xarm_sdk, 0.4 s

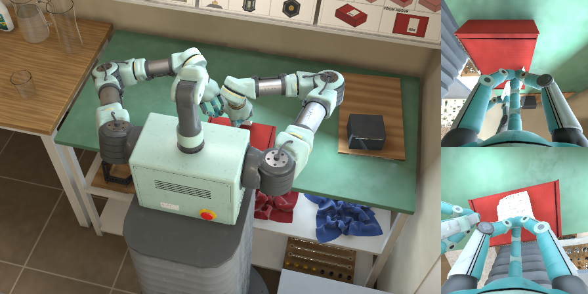R 426 -42 162, 33 0 -94, -63 -74 -22, 0, tips 0 -5 145, 6 2 146, -4 6 145. L 452 44 148, 0 -34 -94, 87 47 -17, 0, tips 0 8 146, 7 -3 146, -6 -3 147. Base. Camera -759 -287 1553, 60 16 -79, 24 -97 -1
right.set_servo_cartesian([426.3, -41.7, 161.7, -166.9, -14.2, -43.7])
right.set_gripper_position(0)
right.move_thumb(0.0, -5.1, 145.4)
right.move_index(6.3, 1.7, 146.0)
right.move_middle(-3.8, 6.0, 144.9)
left.set_servo_cartesian([451.9, 44.2, 148.3, -169.7, 17.3, 121.3])
left.set_gripper_position(0)
left.move_thumb(0.0, 8.4, 146.3)
left.move_index(6.5, -3.0, 146.5)
left.move_middle(-6.4, -2.9, 147.1)
base.move(0.0, 0.0, 0.0)

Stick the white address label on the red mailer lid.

right.set_servo_cartesian([396.6, -41.0, 128.3, -167.0, -14.2, -43.7])
right.set_gripper_position(161)
right.move_thumb(0.0, 16.6, 130.8)
right.move_index(-21.8, -12.3, 122.9)
right.move_middle(19.3, -12.0, 123.8)
left.set_servo_cartesian([451.9, 26.7, 138.9, -169.6, 17.2, 121.3])
left.set_gripper_position(1)
left.move_thumb(0.0, 5.0, 144.6)
left.move_index(1.9, -0.2, 144.2)
left.move_middle(-1.7, -0.5, 144.1)
base.move(0.0, 0.1, 0.0)
